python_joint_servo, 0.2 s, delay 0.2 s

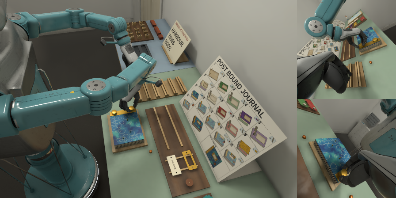R joints 93 -3 -98 45 106 -110 -151, 499 -58 66, 5 1 -100, -93 -36 -5, 17, tips 15 30 124, 22 63 126, 4 62 125. L joints 80 42 -69 98 83 -63 -10, 537 118 127, 0 0 -100, -47 88 0, 0, tips 21 -44 80, 17 -46 124, 6 -44 75. Torso joints 256. Base. Camera 425 -648 781, 17 65 -74, 97 -25 1
right.servo_j([1.623, -0.058, -1.710, 0.778, 1.854, -1.925, -2.643])
right.gripper.move(0.017)
right.move_thumb(0.015, 0.030, 0.124)
right.move_index(0.022, 0.063, 0.126)
right.move_middle(0.004, 0.062, 0.125)
left.servo_j([1.399, 0.727, -1.204, 1.718, 1.447, -1.099, -0.176])
left.gripper.move(0.000)
left.move_thumb(0.021, -0.044, 0.080)
left.move_index(0.017, -0.046, 0.124)
left.move_middle(0.006, -0.044, 0.075)
torso.move(0.256)
base.move(0.000, 0.000, 0.000)

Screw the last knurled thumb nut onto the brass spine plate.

right.servo_j([1.616, -0.057, -1.708, 0.771, 1.853, -1.919, -2.632])
right.gripper.move(0.002)
right.move_thumb(0.016, 0.041, 0.121)
right.move_index(0.021, 0.055, 0.123)
right.move_middle(0.005, 0.059, 0.124)
left.move_index(0.017, -0.047, 0.125)
